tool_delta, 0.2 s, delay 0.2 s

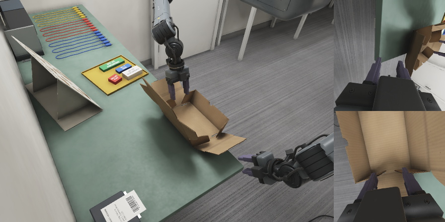R 80 710 832, 16 95 -26, -84 -1 -55, 64. L 306 743 488, -38 71 59, -34 -70 63, 41. Base. Camera 1622, 2 70 71, 100 -3 0

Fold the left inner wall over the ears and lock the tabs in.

R497500505501499500501 L502513541498501493500 B500500500
